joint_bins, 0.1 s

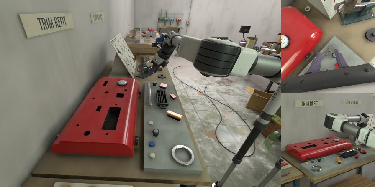R joints -21 100 91 106 104 71 -57, 737 -313 960, 39 -24 -89, -53 -85 -1, 40. Torso joints 634. Base. Camera 752 481 1275, 6 -86 -51, -100 -8 3

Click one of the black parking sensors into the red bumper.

129 126 131 131 132 126 126 94 128 128 128 128
